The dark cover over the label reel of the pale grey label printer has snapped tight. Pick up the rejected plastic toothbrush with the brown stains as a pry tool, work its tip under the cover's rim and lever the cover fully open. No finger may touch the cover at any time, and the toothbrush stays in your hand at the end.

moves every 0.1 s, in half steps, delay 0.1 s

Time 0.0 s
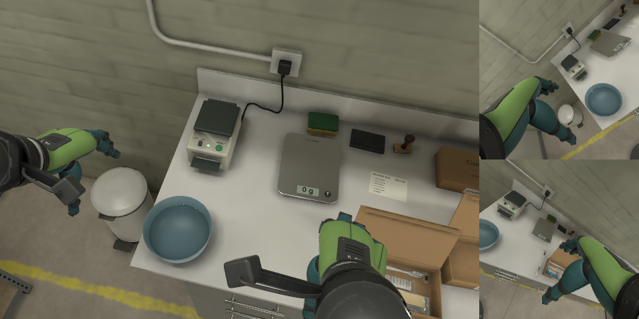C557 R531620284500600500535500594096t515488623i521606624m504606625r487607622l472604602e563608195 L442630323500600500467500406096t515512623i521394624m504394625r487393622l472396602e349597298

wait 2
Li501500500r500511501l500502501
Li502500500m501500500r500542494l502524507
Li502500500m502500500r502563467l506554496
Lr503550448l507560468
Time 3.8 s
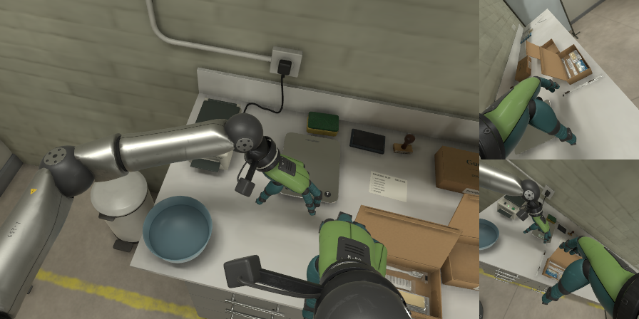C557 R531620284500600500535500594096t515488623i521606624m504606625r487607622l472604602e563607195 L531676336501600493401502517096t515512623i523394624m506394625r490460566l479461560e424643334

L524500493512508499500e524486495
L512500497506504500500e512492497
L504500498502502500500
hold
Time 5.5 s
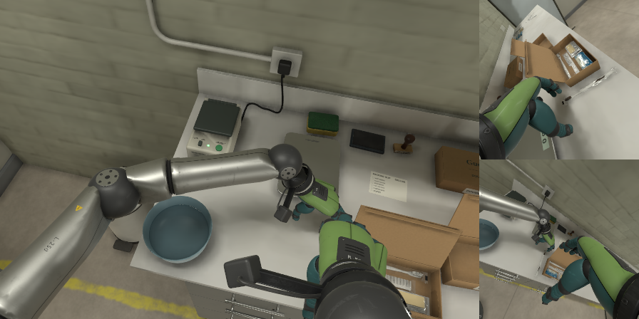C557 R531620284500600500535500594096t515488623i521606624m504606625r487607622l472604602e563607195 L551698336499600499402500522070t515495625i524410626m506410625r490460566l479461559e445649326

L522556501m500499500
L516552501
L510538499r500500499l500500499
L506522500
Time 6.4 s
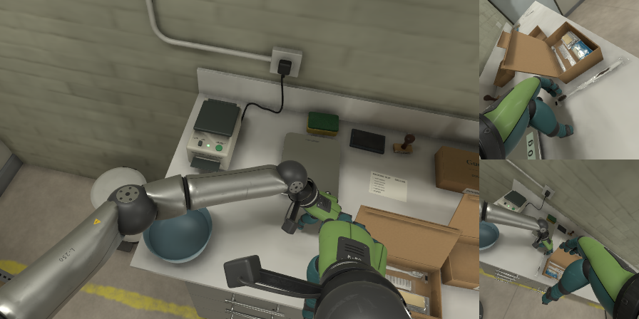C557 R531620284500600500535500594096t515488623i521606624m504606625r487607622l472604602e563608195 L555712337500600500402500522073t515497625i524410626m506409625r490460566l478461559e453656321

L506504498
L508506498
L510506497
L510506497
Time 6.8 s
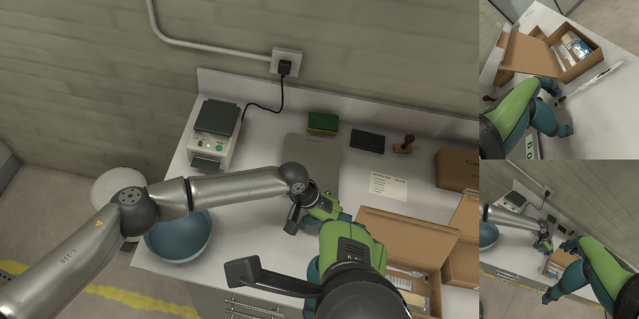C557 R531620284500600500535500594096t515488623i521606624m504606625r487607622l472604602e563608195 L557713336500600500402500522073t515497625i524410626m506409625r490460566l478461559e455656320

L508508498
L508506498
L508506498
L504508500
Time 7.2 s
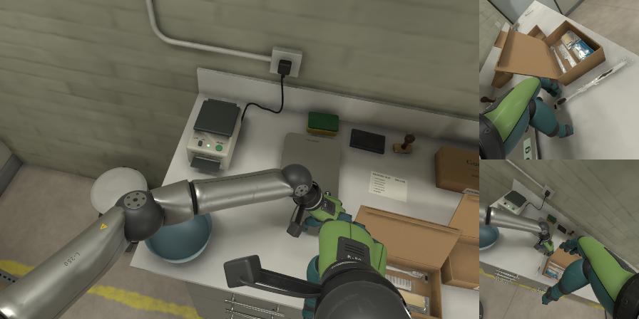C557 R531620284500600500535500594096t515488623i521606624m504606625r487607622l472604602e563608195 L559714336500600500402500522073t515497625i524410626m506409625r490460566l478461559e456657318

L500510500
L500510500
L500510500
L500510500
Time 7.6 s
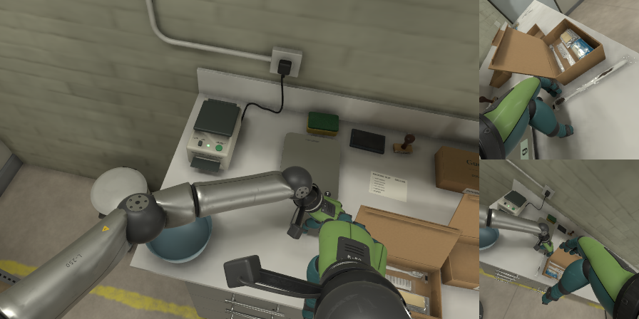C557 R531620284500600500535500594096t515488623i521606624m504606625r487607622l472604602e563608195 L559716336500600500402500522073t515497625i524410626m506409625r490460566l478461559e457658317

L500512500
L500500500
hold
hold
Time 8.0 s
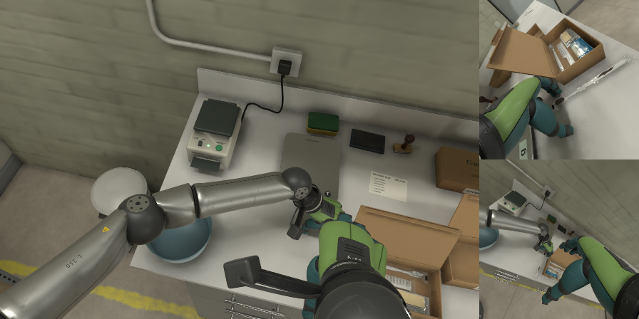C557 R531620284500600500535500594096t515488623i521606624m504606625r487607622l472604602e563608195 L559716336500600500402500522073t515497625i524410626m506409625r490460566l478461559e457658317

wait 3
L498498500t500499500i500502500m500503500
L498496500500498500500t500498500i500501500m500502500
L496498500500496500500t500487500i500506500m500507499r500500498l501500499
L496500500500494500500t501480499i499510500m500510499r500500497l501500497
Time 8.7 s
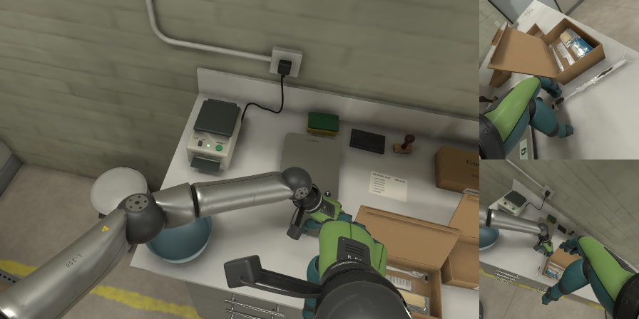C557 R531620284500600500535500594096t515488623i521606624m504606625r487607622l472604602e563608195 L559716336500600500402500522071t515497625i524411626m506411625r490460566l478461559e457658318

L494500500500494500500t500500499i500503500m500504501r500500501l500500501
L494498498500494500500t500502500i500504500m500503501
L496498498500492500500t499504500r500500502l500500502
L496500500500492500500t500498500i500502500m500503500
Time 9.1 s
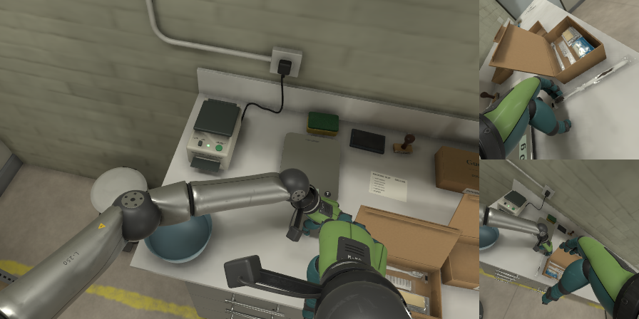C557 R531620284500600500535500594096t515488623i521606624m504606625r487607622l472604602e563608195 L557716335500600500401500517056t515488624i523417626m506418626r490460566l478461559e454658319

L494500498500494500500t500501500m500501500
L494500498500494500500t500493499i500504499m500504499r500500499l500500499
L494500500500492500500t500498500i500502500m500503500r500499500l501500500
L494500500500492500500t500495500i500505500m500505500
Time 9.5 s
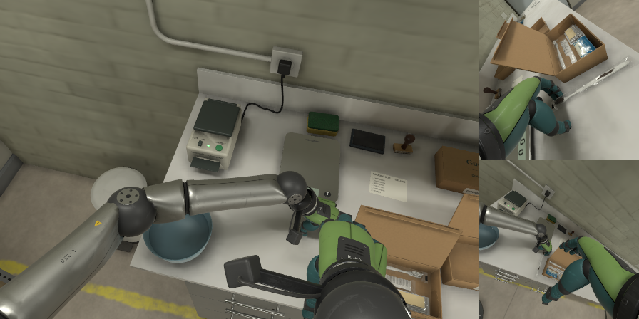C557 R531620284500600500535500594096t515488623i521606624m504606625r487607622l472604602e563608195 L556716335500600500401500512051t515487624i523420625m506421625r490460566l478461559e452657321

L494500498500494500500t500496500i500505500m500505500r500500501
L496500498500494500500m500505500
L496500500500494500500t500496500i500505500m500505500
L496500500500496500500t500497500
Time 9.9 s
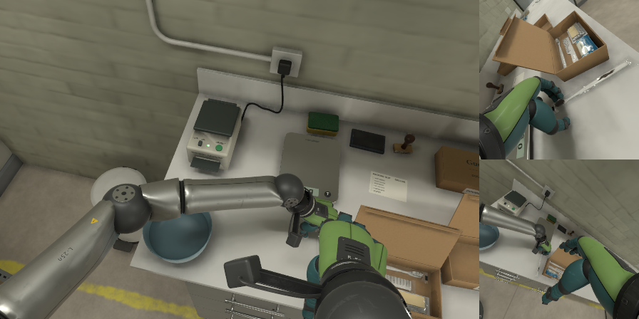C557 R531620284500600500535500594096t515488623i521606624m504606625r487607622l472604602e563608195 L555716335500600500400500506040t515481624i523426625m506427625r490460566l479461560e450657322

Lt500496500
Lt500495499i500502499m500503499r500500499l500500499
Lt500499500i500501500m501500500l499500500
Lt500497500i500502500m500502500
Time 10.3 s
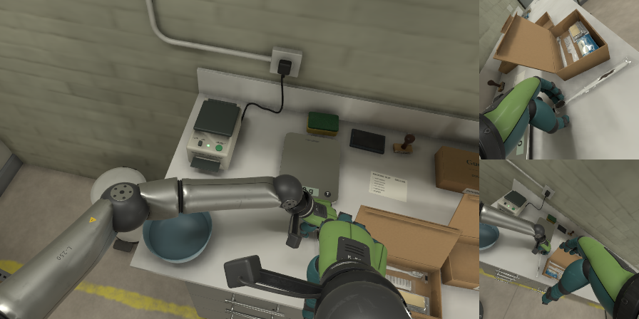C557 R531620284500600500535500594096t515488623i521606624m504606625r487607622l472604602e563608195 L555716335500600500400500504031t515476624i523430625m506431625r490460566l479461560e449657323

Lt500492499i500504500m500504499r500500498l500500498
Lt500501500i500499500m500499500r500500501l501500500
L504500500500498500500r500500501
L508502500500496500500
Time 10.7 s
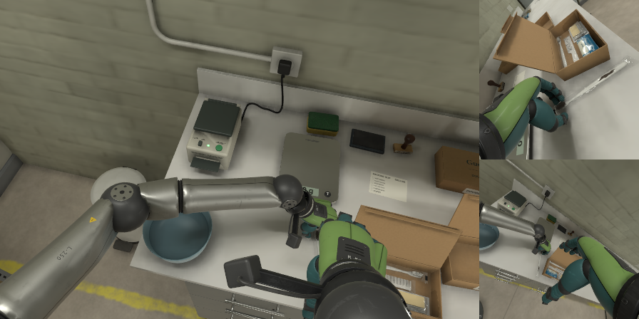C557 R531620284500600500535500594096t515488623i521606624m504606625r487607622l472604602e563608195 L555716335500600500400500504026t515473624i523432625m507432625r490460566l479461559e449657322

L510502499500494498500
L508502500
L502502500500498500500
hold
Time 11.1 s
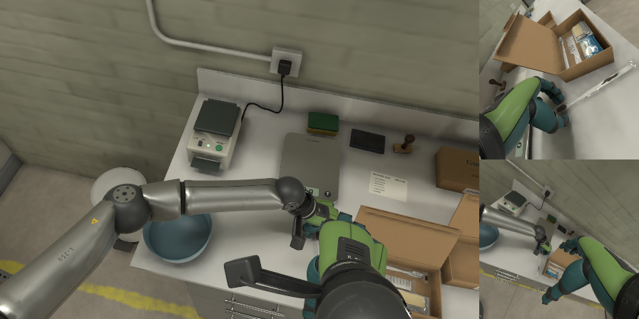C557 R531620284500600500535500594096t515488623i521606624m504606625r487607622l472604602e563608195 L556716335501600500400501501032t515476624i523430625m507430625r490460566l479461559e450657322

hold
Lt500498500i500502500m500501500
Lt500496500i500501500m500502500
Lt500499500m500501500
Lt500496500i500502500m500502500r500500499
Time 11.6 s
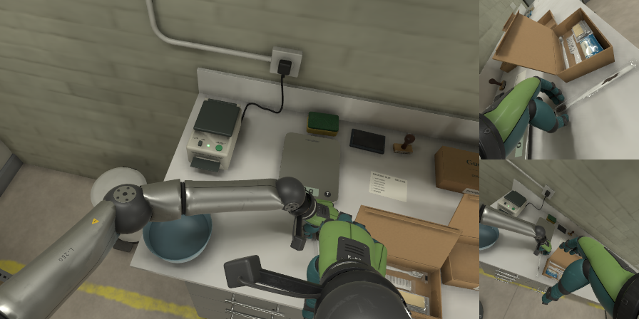C557 R531620284500600500535500594096t515488623i521606624m504606625r487607622l472604602e563608195 L556717335501600500400501501028t515474624i523431625m507431625r490460566l479461559e450657322

Lt500491498i500505499m500504499r500500497l500500498
Lt500497500i500504500m500504500r499500500l500500501
Lt500498501i500503501m500504501r500500501l500500501
Li500503501m500504501l500500501
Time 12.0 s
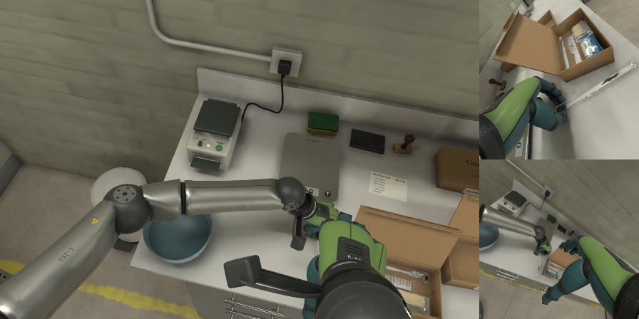C557 R531620284500600500535500594096t515488623i521606624m504606625r487607622l472604602e563608195 L556717335501600500400501501019t515469623i523435625m507435625r490460565l479461559e450657322

Lt500498500i500505500m500505500
Lt500496500i500506500m500506500
Lt500495500i500506500m500506500
Lt500501500i500506500m500500499
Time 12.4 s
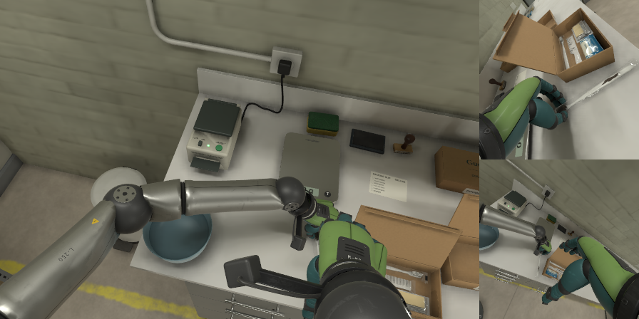C557 R531620284500600500535500594096t515488623i521606624m504606625r487607622l472604602e563608195 L556716335501600500400501501013t515468625i523441626m507440626r490460566l479461560e450657322

L500502500i500506500
Li500506499
Lt500490498i500503498m499505499r500500499
Lt501482495i499504498m499508498r500500497l500500498
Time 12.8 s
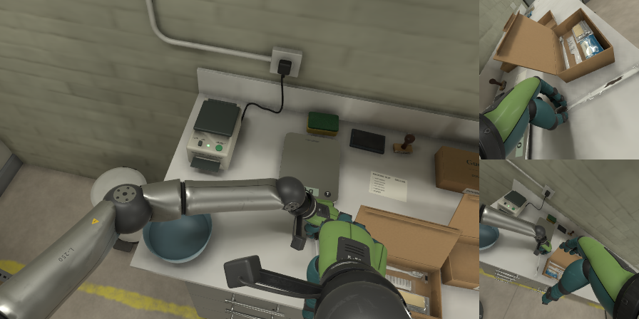C557 R531620284500600500535500594096t515488623i521606624m504606625r487607622l472604602e563608195 L556716335501600500400501501012t515470625i524447626m507440625r490460566l479461560e450657322

Lt502476493i498506497m499510497l501500497
L500494500t502480493i498509496r500500497
L500484500i498510496r500500497l501499497
L500470500m500509496r500500497
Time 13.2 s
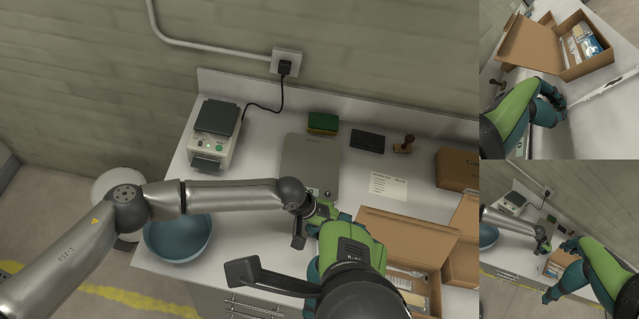C557 R531620284500600500535500594096t515488623i521606624m504606625r487607622l472604602e563608195 L556716335500600500400500501007t515466624i524445625m506443625r490460562l479461557e450657322

L500462500r500500497l500500498
L502474502t503482494r500500497l500500498
hold
Lt503481493r499499498l500499498
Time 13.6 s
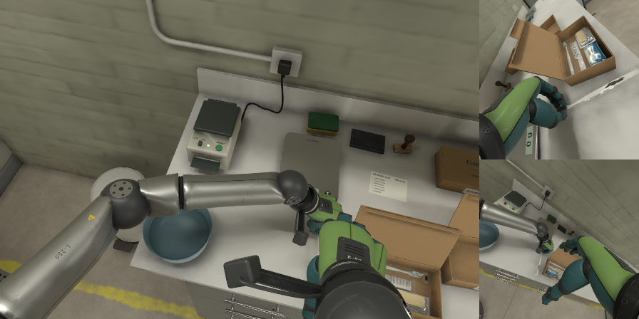C557 R531620284500600500535500594096t515488623i521606624m504606625r487607622l472604602e563608195 L557710335501600500400501501007t515466624i524445625m507444625r491460559l479460553e450654323

hold
L498496500
L494480506r500499499l500499499
L487460517502498502500e489470513
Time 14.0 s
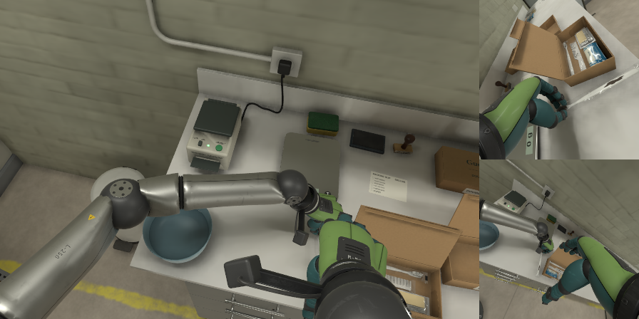C557 R531620284500600500535500594096t515488623i521606624m504606625r487607622l472604602e563608195 L556709335500600500400500501007t515466624i524445625m507444625r490459557l478459552e450654323

L474442530506494506500
L462430540508490508500r500499499
L453430547511488509500
L447432551513486511500
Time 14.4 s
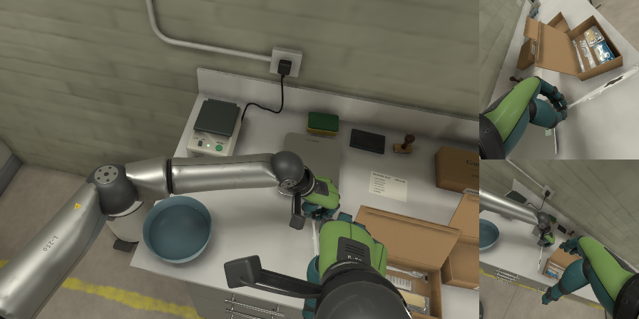C557 R531620284500600500535500594096t515488623i521606624m504606625r487607622l472604602e563608195 L549696343496600505400497495007t515466624i524445625m507444625r490458556l478458552e445646327

L445436551515484511500
L443440552517482513500e467448514
L441442552519480515500
L441444550519480515500
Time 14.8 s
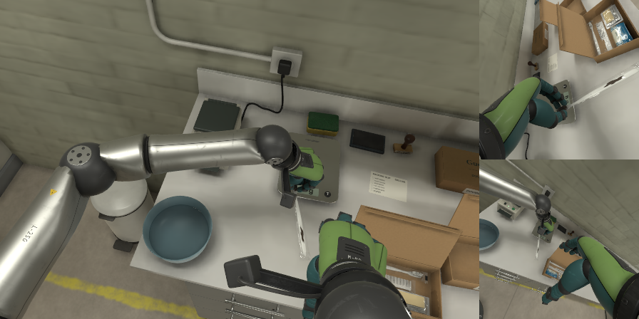C557 R531620284500600500535500594096t515488623i521606624m504606625r487607622l472604602e563608195 L536682354486598516402489481007t515466624i524445625m507444625r490458556l478458551e437636331

L439446550521478517500
L439448550521478517500
L441448548521478517500
L441452548521476517500e484460499
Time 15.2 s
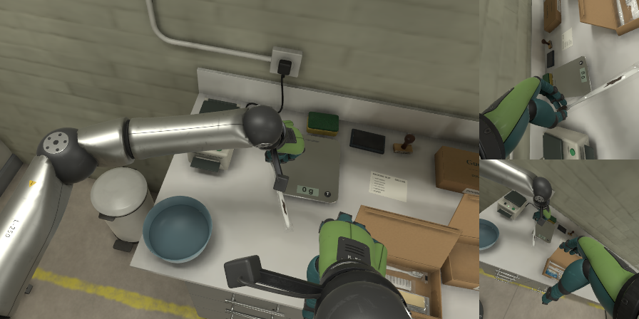C557 R531620284500600500535500594096t515488623i521606624m504606625r487607622l472604602e563608195 L522670365471592527409482463007t515466624i524445625m507444625r490458556l478458551e431627332

L443456546521476517500
L445458543521478517500
L446460541521478517500
L448464541523476517500t504482493m499509495r500499500l500500499
